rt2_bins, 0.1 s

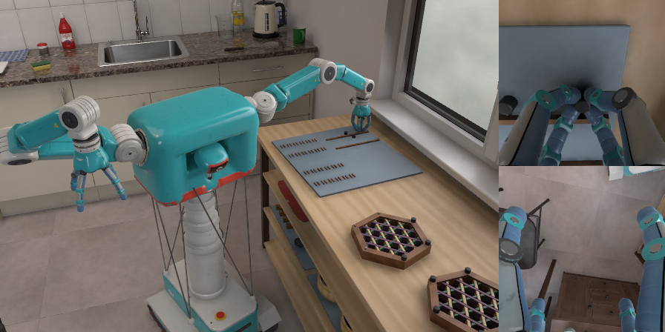R 303 -446 344, 0 0 -100, 83 56 0, 126, tips 0 -73 123, 72 0 123, 0 72 123, -72 0 123. L 67 848 23, 1 1 -100, -46 89 0, 10, tips 0 12 123, 11 0 123, 0 -11 123, -12 0 123. Base. Camera 1308 -701 974, -70 51 -51, 60 80 -3

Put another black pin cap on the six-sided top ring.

0 128 128 128 128 128 128 0 128 128 128 128 128 128 128 128 128 128 128 128 128 128 136 128 128 128 255 128 128 128 128 128 128 128 128 128 128 128 128 128 128 128
